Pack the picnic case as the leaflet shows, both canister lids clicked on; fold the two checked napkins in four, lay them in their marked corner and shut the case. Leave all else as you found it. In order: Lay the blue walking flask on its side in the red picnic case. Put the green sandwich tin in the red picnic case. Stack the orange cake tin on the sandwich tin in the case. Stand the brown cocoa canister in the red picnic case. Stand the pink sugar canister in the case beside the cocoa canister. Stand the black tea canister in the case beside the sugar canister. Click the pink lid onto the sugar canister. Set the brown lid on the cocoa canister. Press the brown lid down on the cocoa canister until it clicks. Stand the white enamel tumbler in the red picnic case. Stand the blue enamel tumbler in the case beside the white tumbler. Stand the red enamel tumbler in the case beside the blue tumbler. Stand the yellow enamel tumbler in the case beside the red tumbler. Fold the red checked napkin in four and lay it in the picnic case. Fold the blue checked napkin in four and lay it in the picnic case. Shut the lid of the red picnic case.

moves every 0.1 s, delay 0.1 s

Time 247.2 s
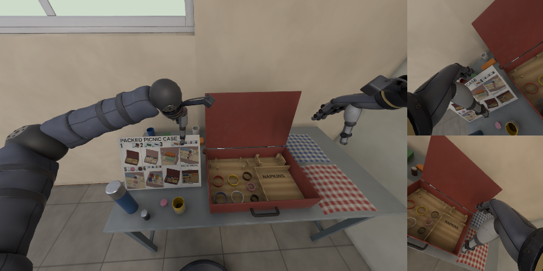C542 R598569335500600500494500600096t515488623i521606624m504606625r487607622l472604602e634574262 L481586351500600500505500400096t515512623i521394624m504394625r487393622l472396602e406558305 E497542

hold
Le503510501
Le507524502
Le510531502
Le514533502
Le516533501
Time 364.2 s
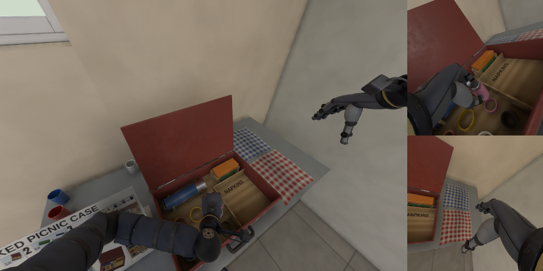C542 R598568335500600500494500600096t515488623i521606624m504606625r487607622l472604602e633574262 L516656310519593533500534406020t516479624i515433625m507455562r489457556l478458551e427621280 E497542

L499502500500500500500t500489498i501509498
hold
hold
L500509501498499500500
L499518501495499499500
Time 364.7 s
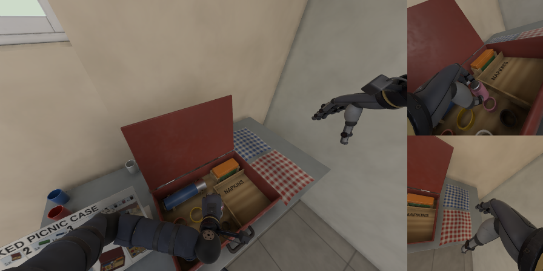C542 R598568335500600500494500600096t515488623i521606624m504606625r487607622l472604602e633574262 L516658310519593532500533405020t515479624i515432625m507455562r489457556l478458551e426622280 E497542

L498522501493499499500
L498521502494499499500e498501498
L499513501497499499500
hold
hold
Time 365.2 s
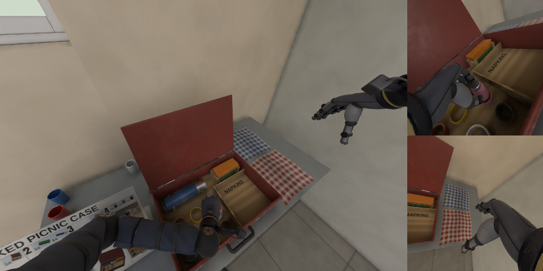C542 R598568335500600500494500600096t515488623i521606624m504606625r487607622l472604602e633574262 L516666310520595525502525403020t515479624i515432625m507455562r489457556l478458551e426623278 E497542

hold
L500501500
L501503499
L501504499
L500504500
L500504500
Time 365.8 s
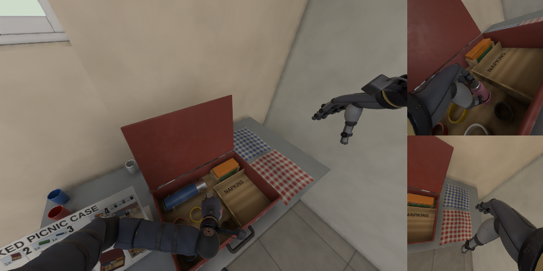C542 R598568335500600500494500600096t515488623i521606624m504606625r487607622l472604602e633574262 L516667310520595525502525403020t515479624i515432625m507455562r489457556l478458551e426623278 E497542

L500505500
L500505500
L499504500
L500504499
L500505499
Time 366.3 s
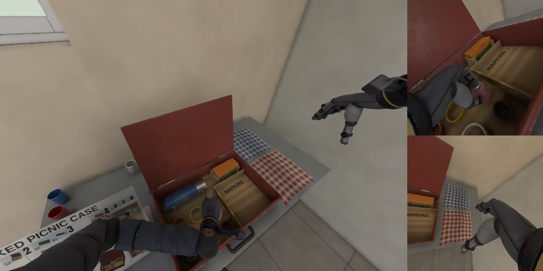C542 R598568335500600500494500600096t515488623i521606624m504606625r487607622l472604602e633574262 L516670310520595525502525403020t515479624i515432625m507455562r489457556l478458551e426624277 E497542

L500505500
L499504500
L500503500
L500502500
hold
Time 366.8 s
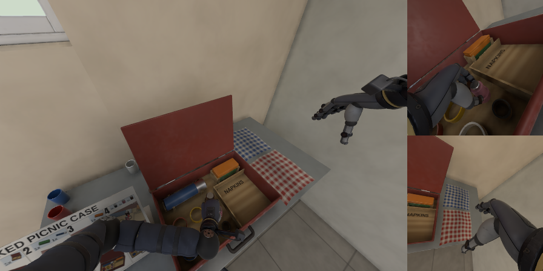C542 R599568335500600500494500600096t515488623i521606624m504606625r487607622l472604602e633574262 L516672310520595525502525403020t515479624i515432625m507455562r489457556l478458551e426624276 E497542

Lt501487497i502512497
Lt501485497i502514497
Lt501493499i501507499
Lt500501500i500501500
Lt500502500i500499500
Lt500503500i500497500
Lt500504500i500496500
Lt500506500i500492499m500501503r500501502l500501501
Lt500503500m500502507r501503503l501503503
